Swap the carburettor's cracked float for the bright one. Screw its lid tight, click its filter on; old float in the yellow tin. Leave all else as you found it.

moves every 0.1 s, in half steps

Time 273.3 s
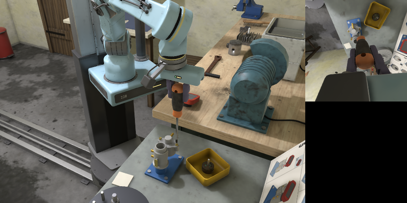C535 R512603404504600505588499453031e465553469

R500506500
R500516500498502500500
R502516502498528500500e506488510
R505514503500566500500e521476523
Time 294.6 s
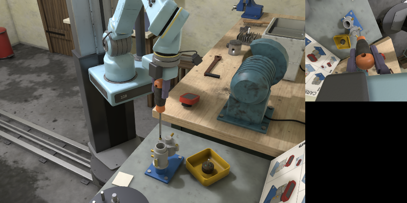C535 R505604406494600498448499585031e488544485

R484510496500616500500
R485510501500614500500
R485510503502616500500
R487510505502616500500
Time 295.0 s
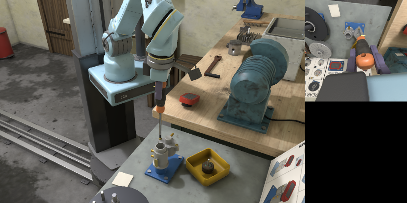C535 R502604406495600503532499595031e492547484

R488506508502602500500
R495496505500552500500
R500488502500500502500
R505488497500446502500
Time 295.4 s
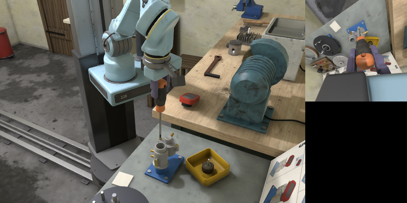C535 R500603407497600505567498574031e494547485

R510496494502408500500
R512500492502392500500
R515500495500386500500
R516498502500384500500
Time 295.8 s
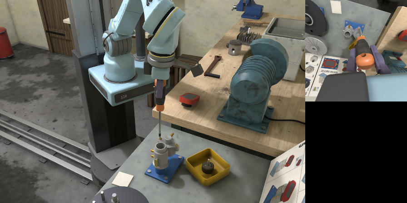C535 R503603405494600502507498600031e490546484

R513498505500384500500
R513500507502386500500
R512500509502386500500
R510500510500384500500
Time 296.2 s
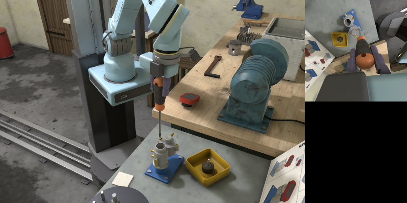C535 R506603407495600497420498560031e486543486

R507498514500388500500
R503498515500390500500
R501500515500390500500
R497500514500394500500
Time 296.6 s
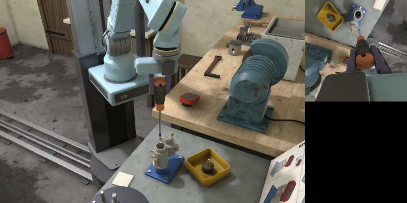C535 R507603410499600494402498479031e479539488

R495498513500394500500
R491498510500398500500
R490500510500400500500
R490500508500400500500
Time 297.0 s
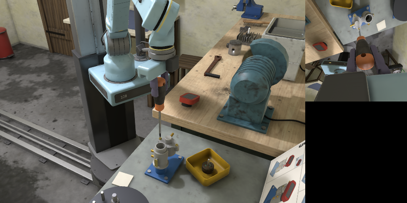C535 R505603412504600496447498415031e472537488

R488498506500404500500
R487500503500404500500
R486500499500404500500
R486500497500406500500
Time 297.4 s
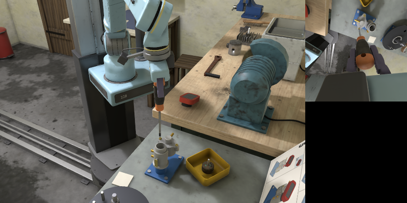C535 R503603413506600499518498402031e466538486

R487502495500406500500
R489502495500404500500
R491502494500422498500
R497502497500460498500
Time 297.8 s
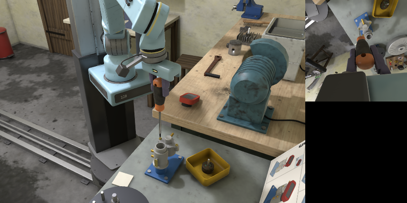C535 R500603412505600503575498434031e462540483

R498500500500490500500
hold
hold
R500510500
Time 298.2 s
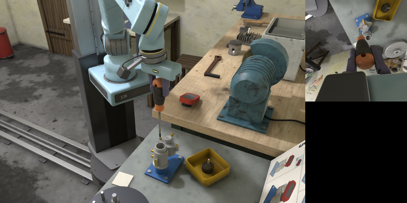C535 R500603412505600503578498438031e462540482

R502518500500506500500
R504512501500540498500
R507508506500578500500
R511508505500594500500
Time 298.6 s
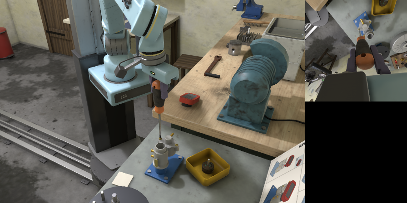C535 R501605413507600502557498418031e463539484

R512508503502596500500
R512508501502596500500
R513508499500598502500
R513508497500596502500e523498507
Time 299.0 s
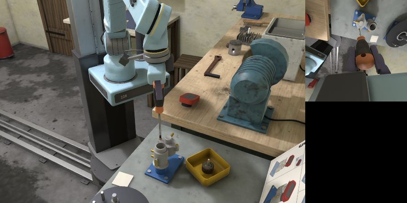C535 R503605413507600498496498400031e468537488

R512508494502600500500
R510508492502600500500
R509508490502602502500
R507508489502602502500
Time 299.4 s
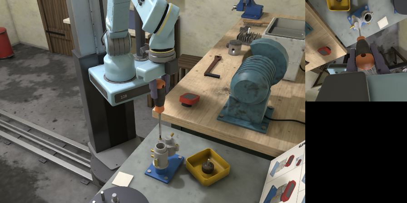C535 R506605412503600493423498437031e474537489

R505508489500602500500
R501508486502606502500
R500508484502612502500
R495508485502616500500
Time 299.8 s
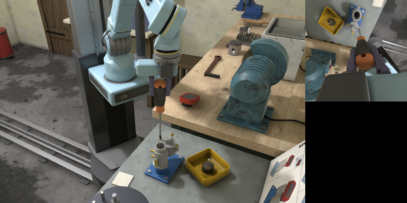C535 R507605409498600493401499511031e482540488

R493508486502616500500
R491508488502618502500
R488508491502618502500
R485508493502618500500
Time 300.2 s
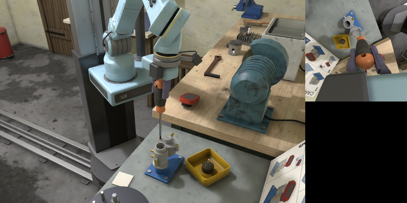C535 R505605406494600497445499583031e488544486

R484508496502618500500
R485508501502616500500
R485508503502616500500
R487508505502616500500
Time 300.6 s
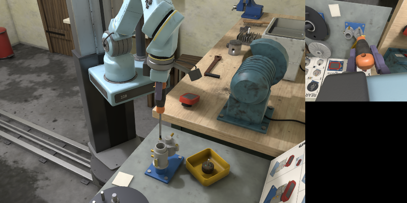C535 R502605406495600503530499595031e493547484

R488506508502604500500
R492496506502560500500
R499488504502506500500
R504486499502450502500
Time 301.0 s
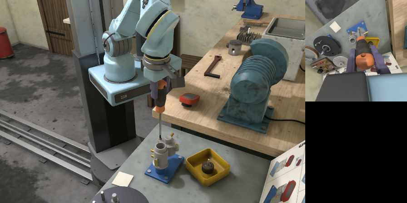C535 R500604406497600506570498572031e495548485

R510494494500410500500
R512500492500394500500
R513498497500388500500
R516498500500384500500
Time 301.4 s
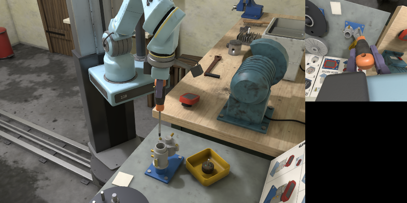C535 R503603406494600502498498600031e491546484

R516500502500384500500
R513500507502384500500
R512498509502386500500
R510500510500386500500
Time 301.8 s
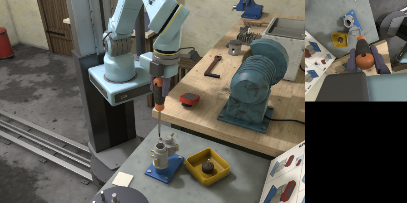C535 R506603407495600497422498562031e486543486

R507500514500386500500
R503498515500386500500
R501498515500392500500
R497500514500394500500
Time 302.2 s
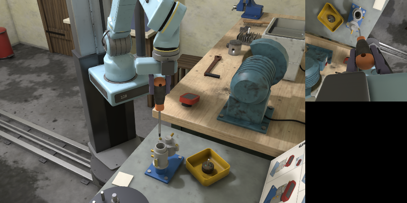C535 R507603410499600494402498480031e479539488

R495500513500396500500
R493500511500398500500
R491500510500398500500
R488500508500402500500
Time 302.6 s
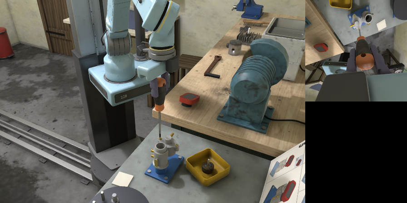C535 R505603412504600495445498417031e473537489

R487498505500402500500
R487498503500402500500
R487500501500402498500
R488500499500404498500
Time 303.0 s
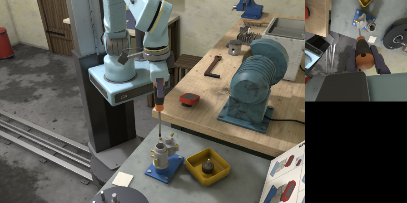C535 R503603413506600499506498400031e466538487

R489500495500404500500
R489502493500404500500
R489502493500418500500
R493502496500458500500
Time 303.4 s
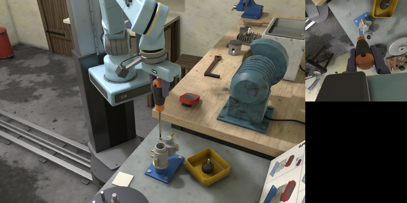C535 R500603412506600504575498434031e462540482

R498500500500488500500
hold
hold
R502508500
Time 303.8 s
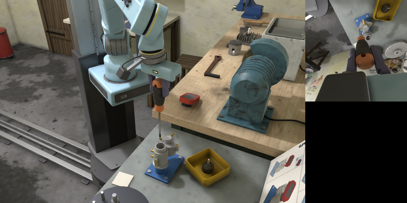C535 R500603412506600504578498438031e462541482

R502516500500506500500
R503514503500540500500
R507508506500578500500
R511508505502594500500
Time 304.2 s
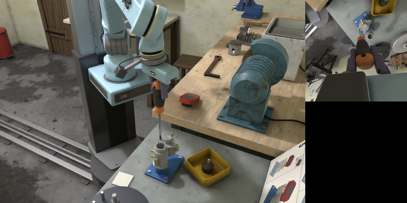C535 R501605413507600502556498417031e463539484

R512508503502596500500
R512508501500596502500e518494512
R513508499500596502500e520496511
R511508496500596500500
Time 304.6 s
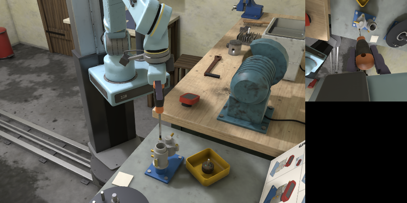C535 R504605413507600497487498401031e467537487

R510508494500600500500
R510508492502602502500
R510508490502602502500
R507508487502604502500
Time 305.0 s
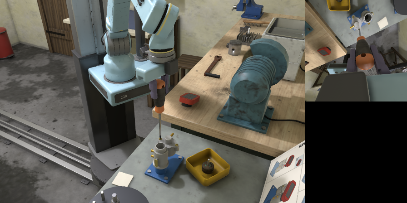C535 R506605412504600493423498437031e474537489

R505508487502608500500
R501508486502610500500
R499508485502612502500
R497508485502614502500
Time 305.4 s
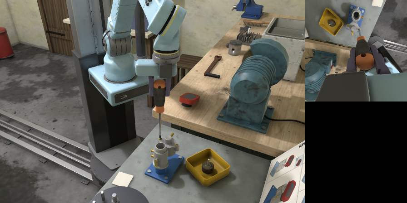C535 R507605409498600493401499514031e482540488

R493508486502614500500
R490508490500616500500
R488508491500616500500
R487508493502616500500
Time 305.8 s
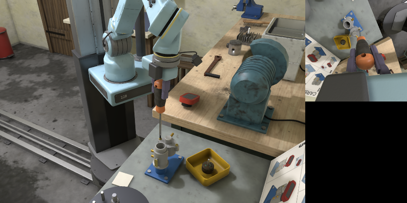C535 R505605406494600497447499585031e489544486

R485508495502616500500
R486508499502618500500
R485508503500618500500
R486508507500616500500
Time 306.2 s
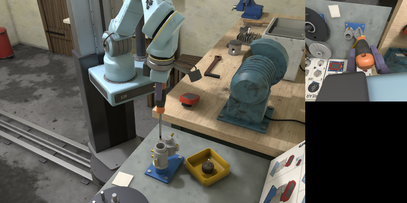C535 R502605406495600503532498595031e493548484

R488508508502604500500
R495508505502560502500
hold
hold
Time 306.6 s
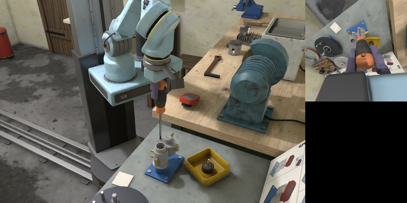C535 R500605407497600506572498570031e495549485

R500508500502502500500
hold
R500504500502498500500
R500494500502494502500
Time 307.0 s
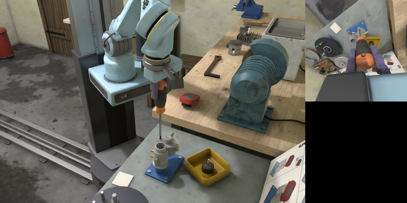C535 R500605407497600506572498569031e495549484

R500486500502480502500
R504488499500442500500
R508496494500408500500
R512498492500390500500
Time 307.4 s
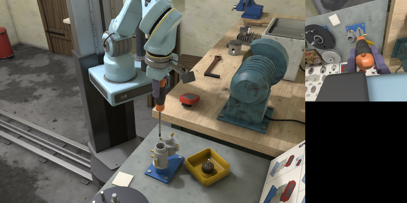C535 R501603406494600504538499593031e493548484

R515500495502388500500
R514500501500386500500
R516498504500386500500
R513498507500384500500
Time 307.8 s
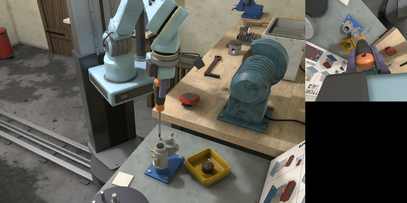C535 R504603406493600498454499589031e489545485

R512500509500384500500
R509500512500386502500
R507498514500386500500
R503500513502392500500
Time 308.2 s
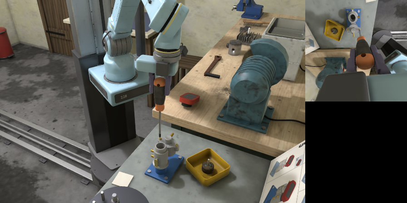C535 R507603408496600493405498531031e483540488

R499498512500396500500
R499500514500396500500
R495498513500396500500
R493500511500398500500
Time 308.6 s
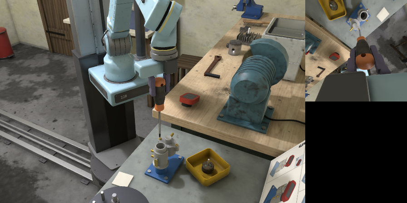C535 R506603411502600493412499452031e476538489

R491500510500398500500
R490498508500398500500
R488498506500402500500
R487500503500406500500
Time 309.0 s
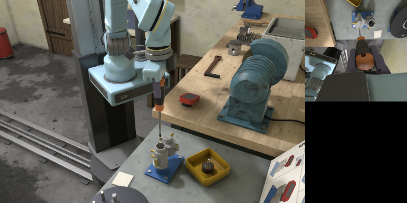C535 R504603413506600497471499404031e469537488

R485500501500404500500
R486500499500404500500
R488502497500404500500
R489502493500404498500
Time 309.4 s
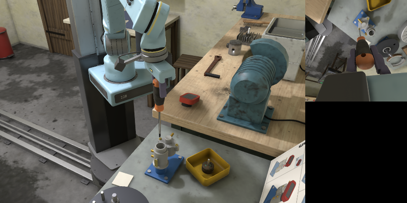C535 R501603413507600502549499413031e464539485

R489502493500418498500
R495502497500456500500
R500500500
hold
